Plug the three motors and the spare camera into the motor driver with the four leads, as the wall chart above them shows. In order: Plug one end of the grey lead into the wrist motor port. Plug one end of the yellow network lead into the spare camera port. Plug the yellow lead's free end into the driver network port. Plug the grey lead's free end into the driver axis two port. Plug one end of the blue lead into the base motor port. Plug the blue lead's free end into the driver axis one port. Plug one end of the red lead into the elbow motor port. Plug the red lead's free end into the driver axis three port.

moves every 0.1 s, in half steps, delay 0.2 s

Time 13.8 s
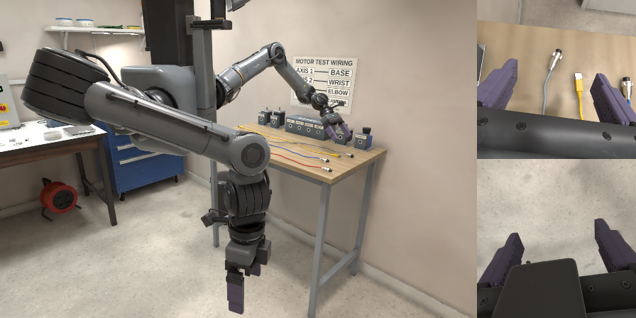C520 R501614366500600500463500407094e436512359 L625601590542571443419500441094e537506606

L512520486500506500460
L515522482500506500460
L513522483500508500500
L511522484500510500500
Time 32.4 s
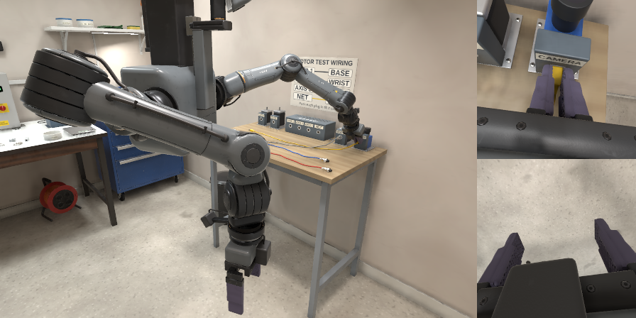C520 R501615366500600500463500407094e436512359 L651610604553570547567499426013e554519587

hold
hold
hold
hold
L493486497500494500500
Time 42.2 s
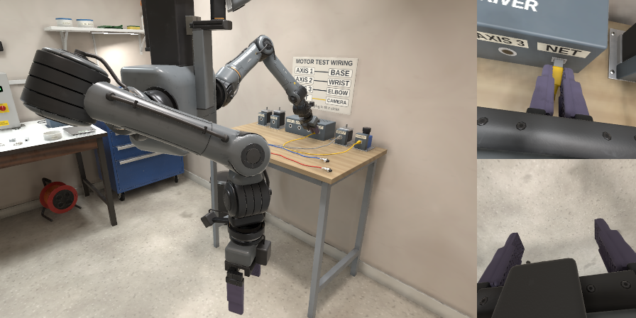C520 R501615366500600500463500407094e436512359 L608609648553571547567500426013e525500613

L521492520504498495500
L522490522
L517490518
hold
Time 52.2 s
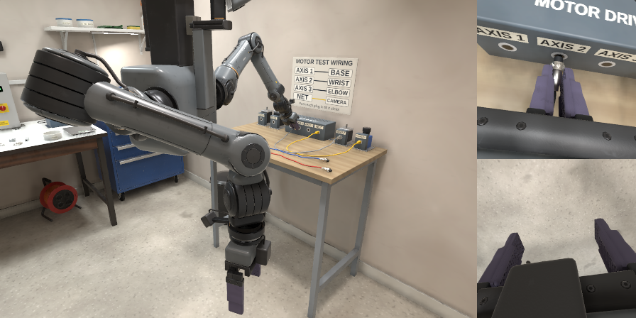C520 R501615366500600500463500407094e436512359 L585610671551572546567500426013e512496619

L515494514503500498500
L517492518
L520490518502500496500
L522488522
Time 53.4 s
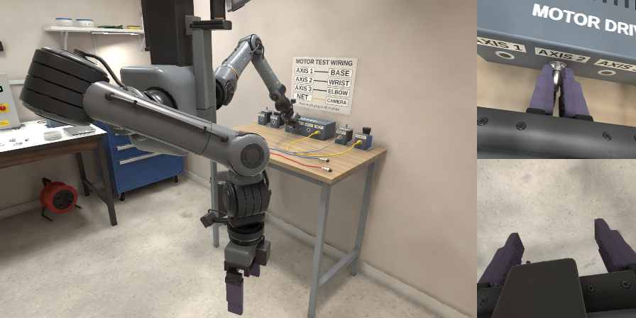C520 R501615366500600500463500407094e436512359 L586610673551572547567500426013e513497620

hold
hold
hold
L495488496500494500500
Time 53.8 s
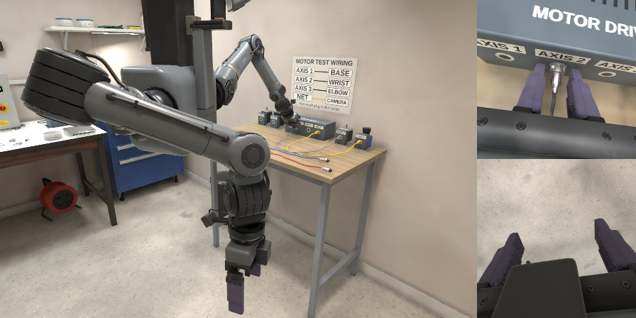C520 R501615366500600500463500407094e436512359 L587610673552571547567500426030e513498620

L487476494500484500500
L473466493500474500500
L455464492500468500500
L432466496500464500500
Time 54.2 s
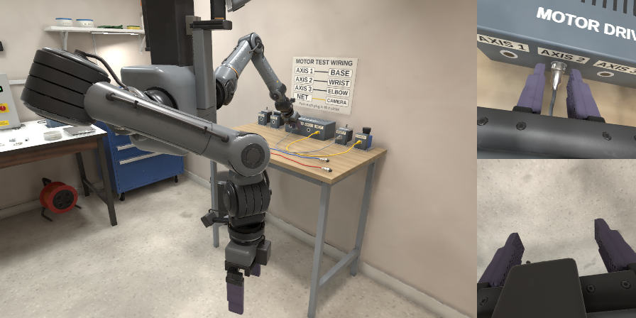C520 R501615366500600500463500407094e436512359 L584607672548571551573500432030e512494617

L413474503500464500500e482464478
L404484511501464502500e484470481
L402492515501464502500e486480488
L401498517500464500500e486486492
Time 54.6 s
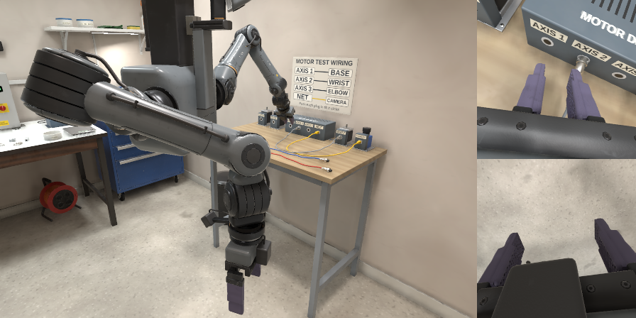C520 R501615366500600500463500407094e436512359 L568600672533571562589499454030e507486613

L401502517500464500500e488490496
L402504519500464500500e492494498
L403506521500464500500
L403508521499464503500
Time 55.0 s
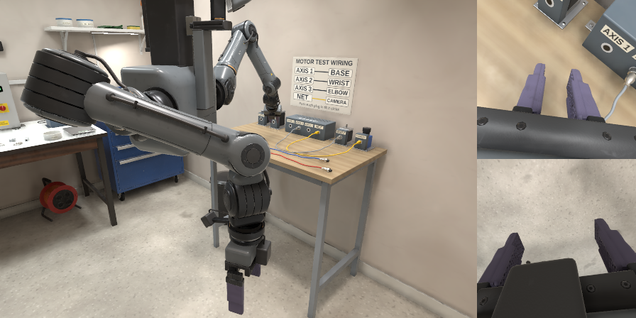C520 R501615366500600500463500407094e435512359 L546600676515571569598499480030e504483612

L405510520499464503500
L404512518500464500500
L404514518500464500500
L403514521500464500500
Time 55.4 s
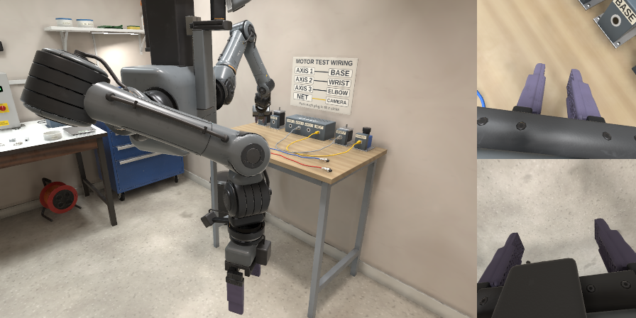C520 R501615366500600500463500407094e435512359 L525602680495571570600500507030e503484613

L406514522500466500500
L406518519501466502500
L408520518501464502500
L419522513500464500500
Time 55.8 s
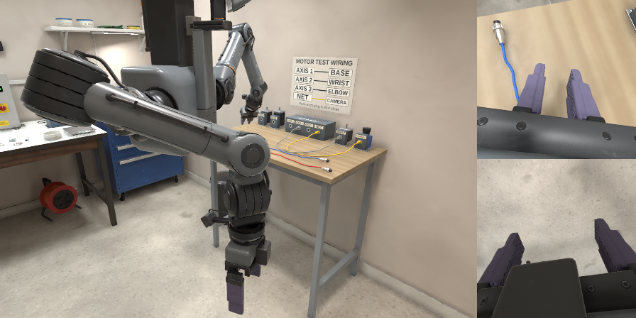C520 R501615366500600500463500407094e435512359 L503605685477571566594499533030e501487617

L436522510500466500500
L454520504500472500500
L471516501500480500500
L486510499498490501500
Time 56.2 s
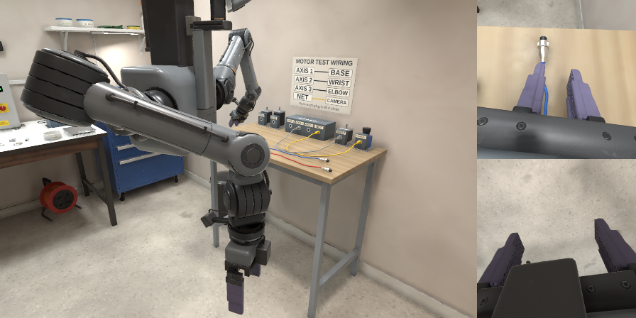C520 R501615366500600500463500407094e435512359 L487610687460571558582499557030e501492621

hold
hold
hold
L488506519
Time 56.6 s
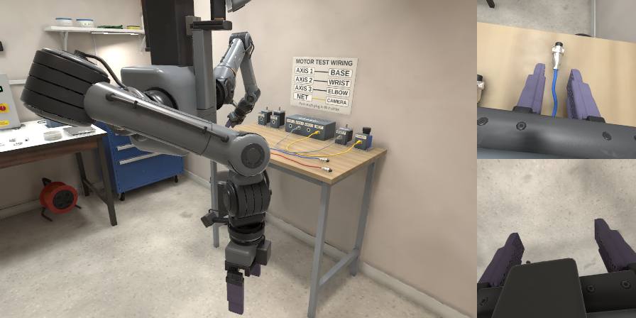C520 R501615366500600500463500407094e436512359 L484612687456571555578500562030e501494622

L474512534
L473518533500498500500
L482520525
L491520512500498500500
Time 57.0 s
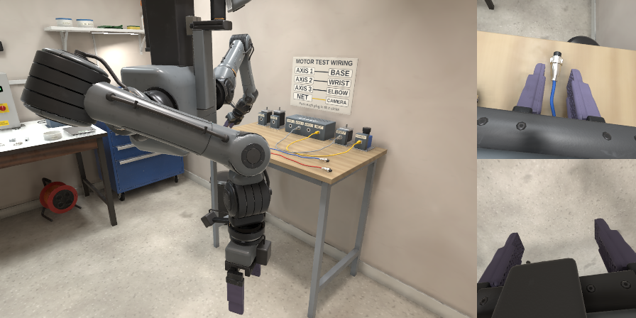C520 R501615366500600500463500407094e436512359 L480614693456571555578500563030e501497624

L496516505
L497514502
L499512503
L501508502
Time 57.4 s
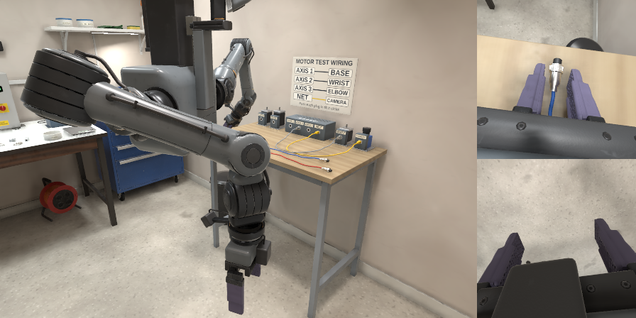C520 R501615366500600500463500407094e435512359 L478618695455571554577500564030e502501626

L502506499
L500504500
L500504500
L500504500500500500470
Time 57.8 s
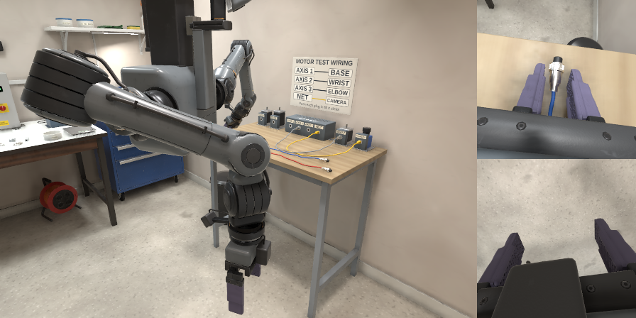C520 R501615366500600500463500407094e436512359 L479619695455571554577500564030e502502626

hold
hold
hold
hold
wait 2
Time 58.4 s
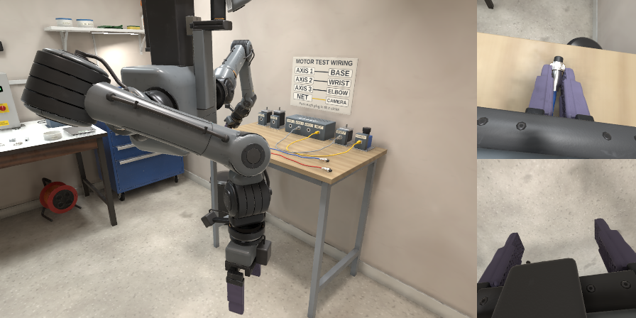C520 R501615366500600500463500407094e436512359 L479619695455571555577500564013e502502626

hold
L500496500500508500500
L504486500500516500500
L513472502500524500500
L527464502500532500500
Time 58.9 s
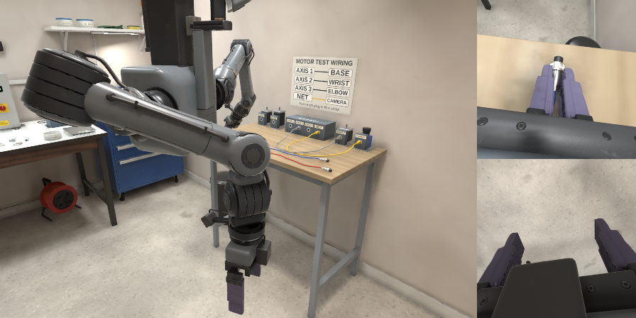C520 R501615366500600500463500407094e436512359 L479618695458571557581500559013e502500625

L540462501499536498500
L552464501499536498500
L559470502500536500500
L567476502500536500500
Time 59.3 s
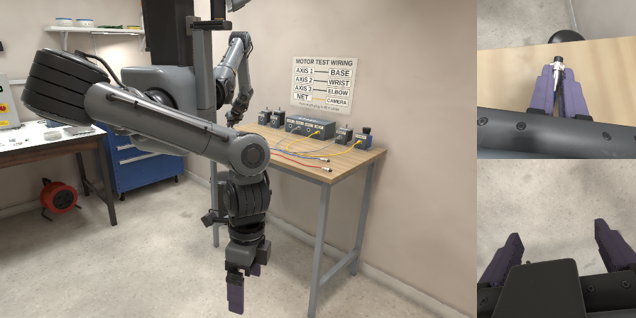C520 R501615366500600500463500407094e436512359 L488610695475571566593500536013e500491620

L569482503499536498500
L568486504499536498500
L568490504500536500500
L569492503500536500500
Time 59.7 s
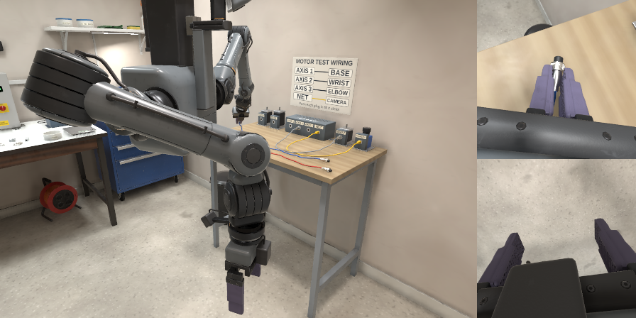C520 R501615366500600500463500407094e436512359 L503606696494572570600500509013e499486617

L570494505500536500500
L570498507500536500500
L570502507497536499500
L568504508497536499500
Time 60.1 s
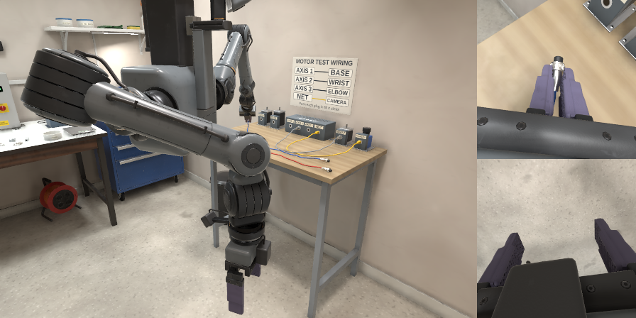C520 R501615366500600500463500407094e436512359 L518604697513571569598500482013e499486617

L568504513500536500500
L567508514500536500500
L564512518499536498500
L561516520499536498500
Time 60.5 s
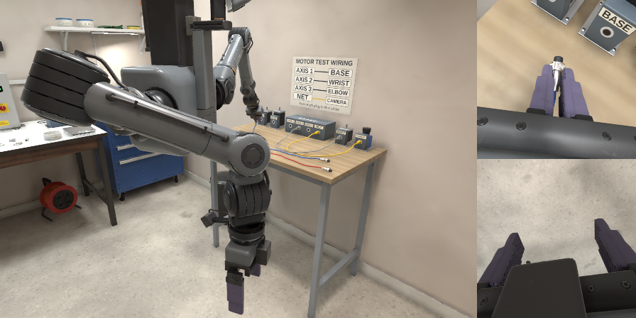C520 R501615366500600500463500407094e436512359 L533606700531572562589500455013e500490619

L551516519500536500500
L539516519500534500500
L528512516500528500500
L518508510500520500500
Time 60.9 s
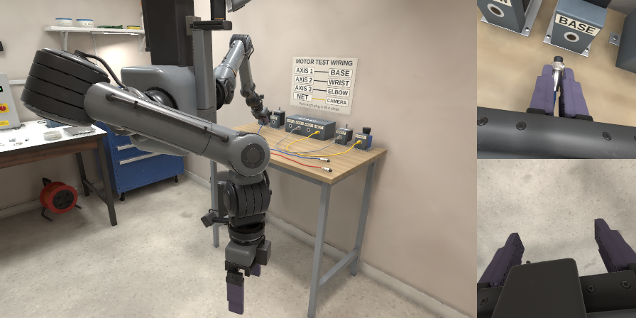C520 R501615366500600500463500407094e435512359 L545609704546573551574500433013e501498625

L509504504499512498500
hold
hold
hold
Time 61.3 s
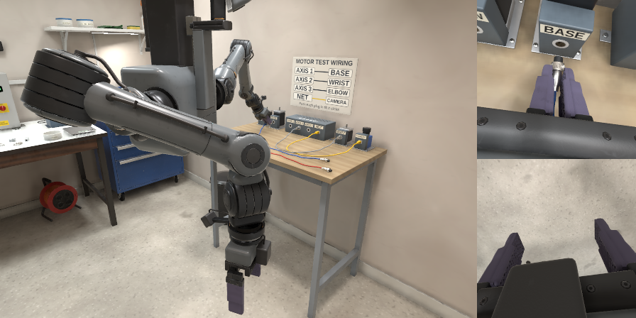C520 R501615366500600500463500407094e435512359 L547611705552573546567499426013e501502627

L507498508
L514498515
L514498515
L512498512
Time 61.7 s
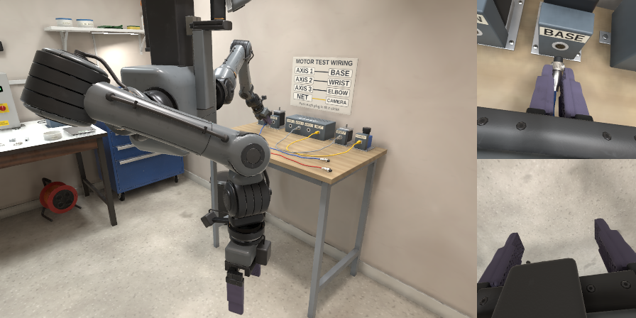C520 R501615366500600500463500407094e436512359 L549610707551573546567499426013e502503627

L510500508
L510500508
L511498510503498501500
L512496512
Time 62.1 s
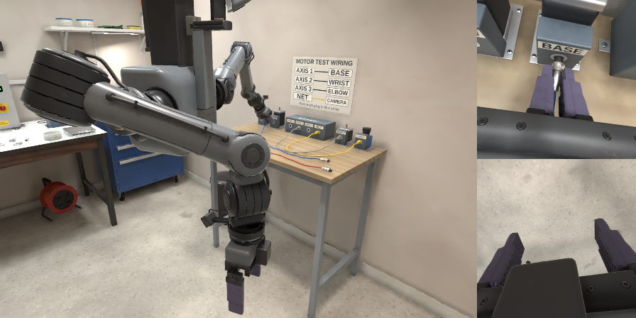C520 R501615366500600500463500407094e436512359 L551610709551573546567499426013e502504627

L515494514503500498500
L517492518
L521490520502500496500
L522490522
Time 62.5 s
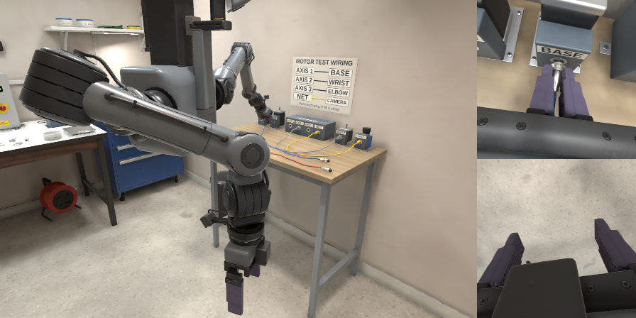C520 R501614366500600500463500407094e436512359 L552610710551573546567500426013e503505628

L517490518504500495500
hold
hold
L511496510504500495511
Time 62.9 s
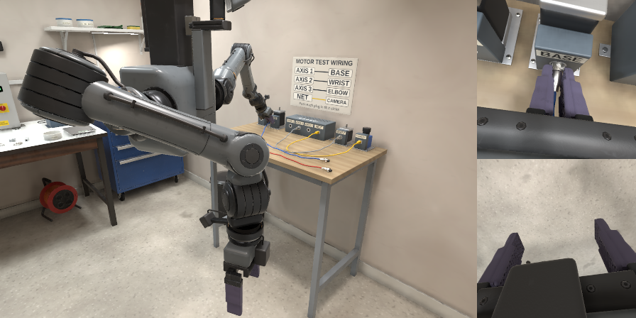C520 R501614366500600500463500407094e436512359 L552610710551573546567500426013e503505628

L503500505504500495517
L502500503
hold
L504502502
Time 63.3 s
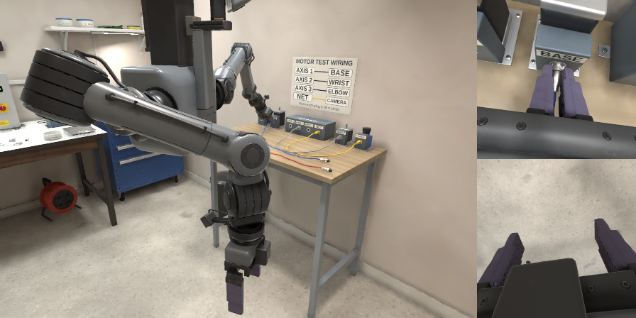C520 R501615366500600500463500407094e436512359 L552610710552572546567499426013e502505628

L503502501
hold
hold
hold
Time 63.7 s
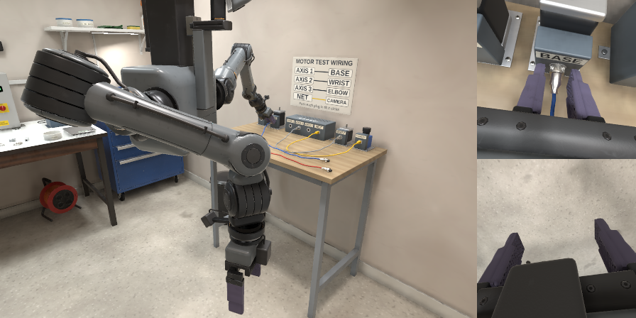C520 R501615366500600500463500407094e436512359 L553610710552571547567499426030e502506628

hold
L496486493500506500500
L492472484500514500500
L492464467501520502500e498468485
L495464445500526500500e499462479
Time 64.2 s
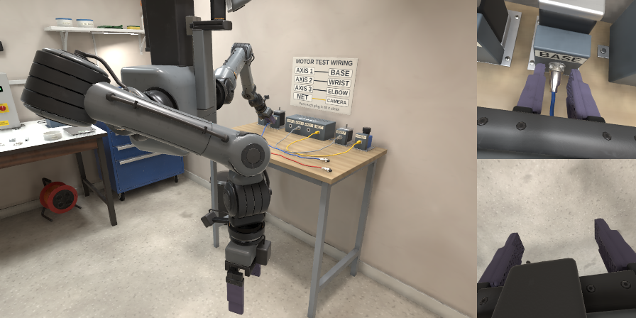C520 R501615366500600500463500407094e436512359 L552608709554571545565499424030e502503627

L506470420500528500500
L513478401500528500500
L521486392500530500500
L528492390499530498500
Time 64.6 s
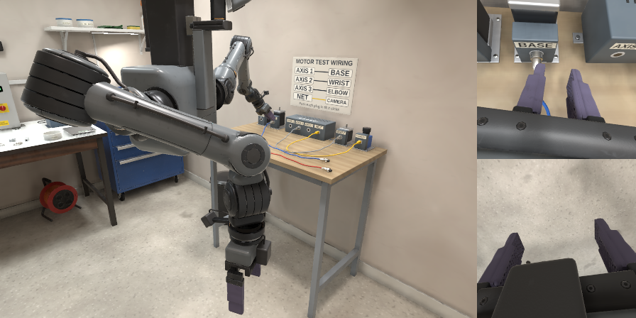C520 R501615366500600500463500407094e436512359 L552601695561571535549500413030e502494622

L530498391497530499500
L532500390498530501500
L530502391500530500500
L532504390500530500500
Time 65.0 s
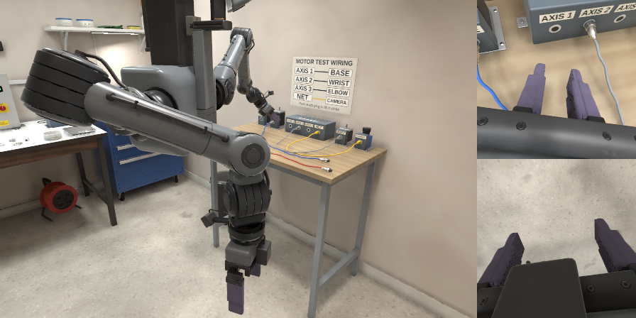C520 R501615366500600500463500407094e436512359 L558600671567571520529500404030e503487616

L531504393500528500500
L532506394497528499500
L534506393498530501500e519492484
L531508393500530500500e523494484
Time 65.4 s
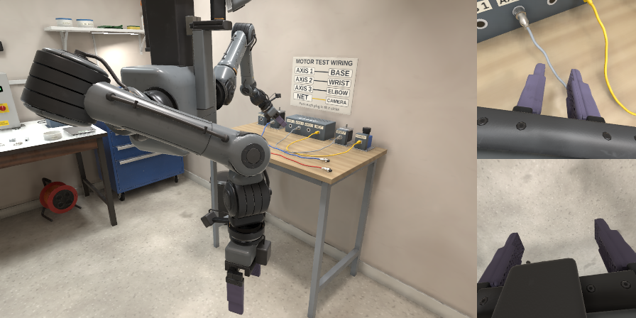C520 R501615366500600500463500407094e436512359 L565600647570571506507500400030e505484612

L531510393500528500500
L532510394498528501500
L532510394498530501500
L532510394499530498500
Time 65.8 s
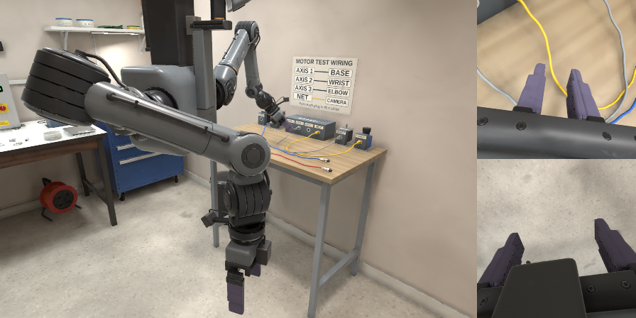C520 R501615366500600500463500407094e436512359 L572602623570571490485500401030e509483609

L531512395499528498500e527508491
L531514395500528500500
L531516395500528500500
L528516399500528500500
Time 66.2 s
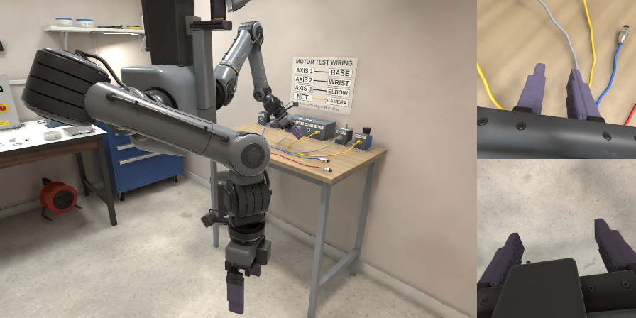C520 R501615366500600500463500407094e436512359 L579605600566571474464500407030e515484607

L522518412500528500500e533520497
L517518427498528501500e531522498
L510518447498524501500e524522502
L506516466500516500500
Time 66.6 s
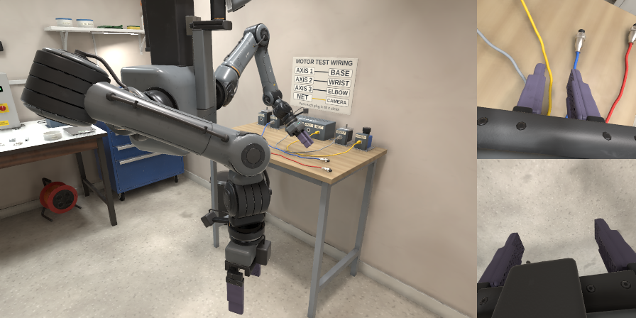C520 R501615366500600500463500407094e436512359 L585609579559571461444500417030e522489607

L500510484500508500500
L500504496
L500500500
hold
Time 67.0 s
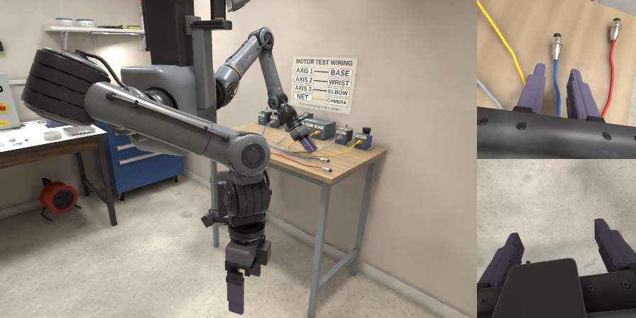C520 R501615366500600500463500407094e436512359 L586612572554571455436500423030e524491607

L503500498
L525504483500498500500
L543510467500494500500
L545514466500492500500
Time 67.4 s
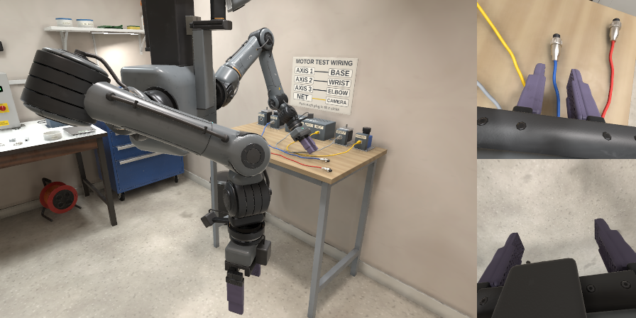C520 R501615366500600500463500407094e436512359 L588612571555571455437500423030e525492607

L534518475500490500500e525522495
L522520487500492500500
L510520494500494500500
L503516498
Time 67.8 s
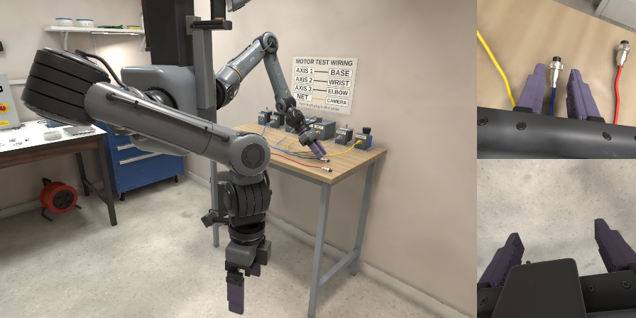C520 R501615366500600500463500407094e436512359 L596616565557571458442500419030e530497607

L502512499
L500508500
L500506500
L500504500
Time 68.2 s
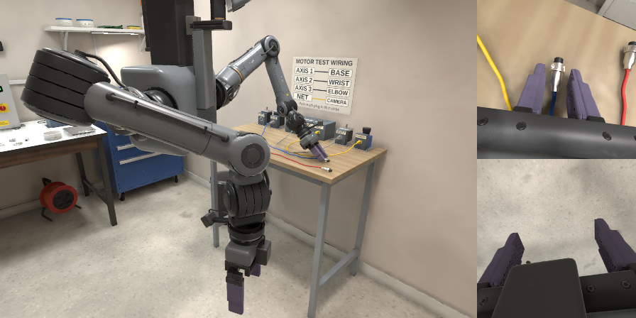C520 R501615366500600500463500407094e436512359 L597619565558571459443500418030e531500608

L500504500
L500504500500500500470
hold
hold
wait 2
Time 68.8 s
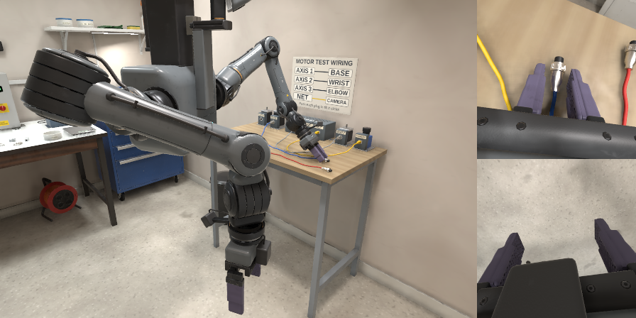C520 R501615366500600500463500407094e436512359 L597619565558570459443500418030e531500608

hold
hold
hold
hold
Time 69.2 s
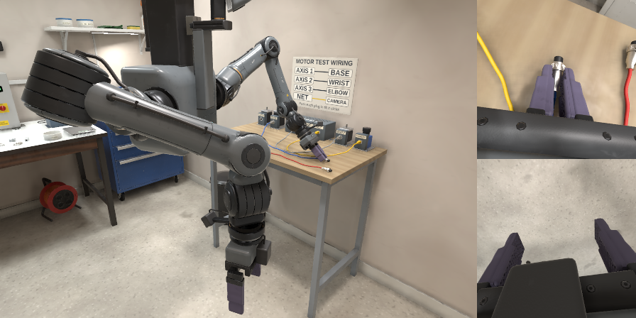C520 R501615366500600500463500407094e436512359 L597619565558570459443500418013e531501608

hold
L497490502501494502500
L495476510501486502500
L490464529500478500500
L482460548500474500500e468454489
L474458569500472500500e451456504
